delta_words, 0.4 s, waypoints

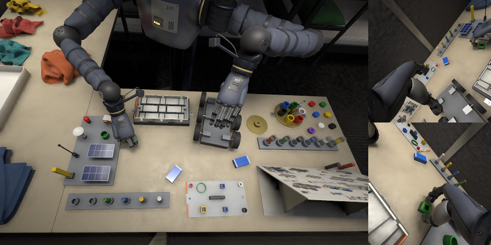R -180 710 290, 0 100 0, 37 0 -93, 40, tips 15 19 124, 24 74 125, 6 75 125, -10 40 66, -22 39 60. L 149 491 310, 0 100 0, 39 0 92, 96, tips 15 12 123, 21 -106 124, 4 -106 125, -13 -107 122, -28 -104 102. Base. Camera 744, 6 89 46, 100 -6 0

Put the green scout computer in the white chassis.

R right 1 down 8 tipaway 0 close 14t500508499i500494499m500494499r500500500l500501500 L right 0
